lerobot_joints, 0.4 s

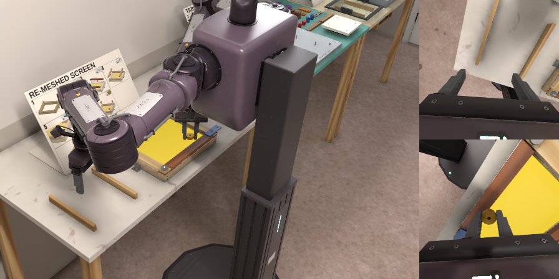R joints 85 14 -117 126 -70 -20 -111, 238 -42 90, 0 0 -100, 75 66 0, 27. L joints 94 104 -106 133 -81 -9 -47, 268 388 166, 0 0 -100, 26 -97 0, 90. Torso joints 824. Base. Camera -576 1069 1131, 44 -66 -61, -80 -59 7
{"right_j1.pos": 84.8, "right_j2.pos": 14.2, "right_j3.pos": -116.6, "right_j4.pos": 126.2, "right_j5.pos": -70.0, "right_j6.pos": -20.3, "right_j7.pos": -111.5, "right_grip.pos": 25, "left_j1.pos": 94.0, "left_j2.pos": 104.2, "left_j3.pos": -106.5, "left_j4.pos": 133.3, "left_j5.pos": -81.2, "left_j6.pos": -9.5, "left_j7.pos": -46.6, "left_grip.pos": 82, "t1.pos": 824.0, "forward.pos": 0.0, "left.pos": 0.0, "turn_left.pos": 0.0}

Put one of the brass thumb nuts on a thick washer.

{"right_j1.pos": 85.5, "right_j2.pos": -6.0, "right_j3.pos": -113.9, "right_j4.pos": 110.1, "right_j5.pos": -69.5, "right_j6.pos": -12.2, "right_j7.pos": -137.6, "right_grip.pos": 0, "left_j1.pos": 94.1, "left_j2.pos": 104.2, "left_j3.pos": -106.4, "left_j4.pos": 133.4, "left_j5.pos": -81.2, "left_j6.pos": -9.5, "left_j7.pos": -46.5, "left_grip.pos": 82, "t1.pos": 823.8, "forward.pos": 0.0, "left.pos": 0.0, "turn_left.pos": 0.0}
